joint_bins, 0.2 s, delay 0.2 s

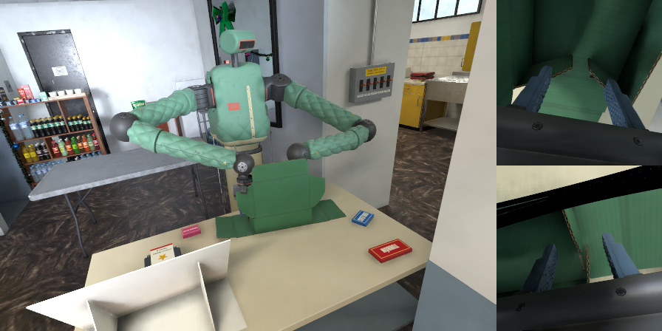R joints 90 35 -110 108 76 -69 77, 725 -78 70, 11 0 -99, 1 -100 0, 57. L joints 59 41 -71 110 68 -96 -26, 709 141 80, 0 0 -100, -100 0 0, 67. Torso joints 838. Base. Camera 1653 -168 676, -91 10 -39, 15 98 -10

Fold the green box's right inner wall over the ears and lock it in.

126 129 123 136 95 128 147 95 129 128 129 129 130 126 128 158 122 128 128 128
